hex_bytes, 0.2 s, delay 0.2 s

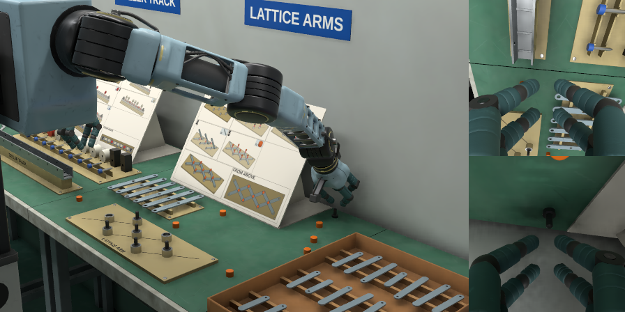R 258 605 1500, 35 76 54, -84 0 55, 15, tips 18 -16 131, 19 16 131, -19 16 131, -19 -16 131. L -395 531 1665, 10 99 -10, 68 0 73, 14, tips 19 15 131, 19 -15 131, -19 -15 131, -19 15 131. Base. Camera 662, 0 32 95, 100 -1 0

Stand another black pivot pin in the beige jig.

7FF8047FF800800800DDA8008008008008008008008008008008008007FB7FF7FF800800800DDC800800800800800800800800800800800800800800800
